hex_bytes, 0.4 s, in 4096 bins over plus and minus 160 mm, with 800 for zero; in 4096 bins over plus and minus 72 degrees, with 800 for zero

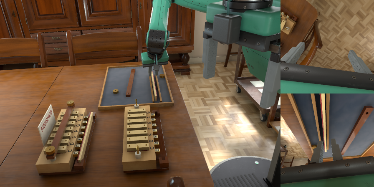R 33 471 1055, -7 89 45, -98 1 -18, 20. L 144 188 362, 0 100 1, 48 0 -87, 110. Base. Camera 576, -3 48 88, 100 6 0

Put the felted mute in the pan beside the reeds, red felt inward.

7377B88C28577CD8B5D1E8037FB7FE800800800000800800800
